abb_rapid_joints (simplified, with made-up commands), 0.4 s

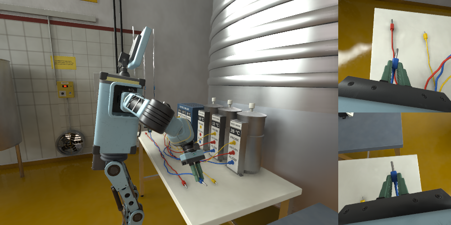R joints 91 85 -117 127 -139 87 -45, 283 -518 115, 8 -56 -82, -99 -16 1, 15. L joints 83 58 -116 134 -136 103 -16, 270 355 91, 13 56 -82, 98 -22 0, 15. Torso joints 512. Base. Camera -92 -1095 546, 35 92 -18, 93 -36 1
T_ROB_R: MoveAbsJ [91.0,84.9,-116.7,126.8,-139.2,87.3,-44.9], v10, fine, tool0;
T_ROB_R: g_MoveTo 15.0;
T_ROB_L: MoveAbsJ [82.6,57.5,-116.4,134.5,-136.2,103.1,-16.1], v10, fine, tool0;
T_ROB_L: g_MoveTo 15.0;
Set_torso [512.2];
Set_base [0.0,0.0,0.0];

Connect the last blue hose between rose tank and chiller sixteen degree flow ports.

T_ROB_R: MoveAbsJ [96.0,79.0,-110.1,131.9,-134.1,94.3,-53.0], v300, fine, tool0;
T_ROB_R: g_MoveTo 0.0;
T_ROB_L: MoveAbsJ [90.1,60.0,-115.0,137.4,-135.9,102.2,-30.6], v150, fine, tool0;
T_ROB_L: g_MoveTo 0.0;
Set_base [-0.2,0.0,0.0];
